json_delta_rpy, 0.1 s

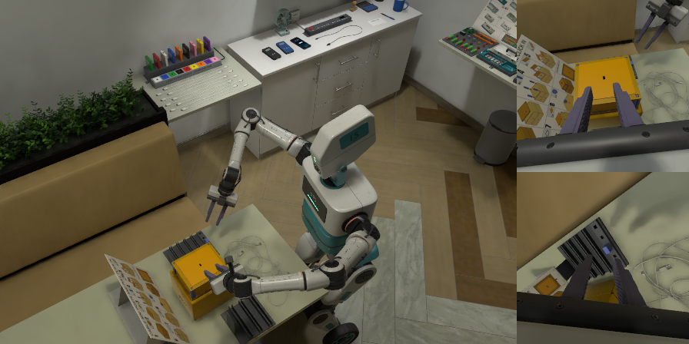R 516 -231 146, 41 10 -91, -80 51 -31, 38. L 631 125 321, 17 -76 -62, -98 -22 0, 38. Base. Camera 886 1101 1906, -28 -63 -72, -92 39 2

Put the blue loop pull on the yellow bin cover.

{"right": {"position": {"x": 0.9, "y": 1.9, "z": -8.9}, "rotation": {"roll": 3.1, "pitch": -0.9, "yaw": -6.0}}}
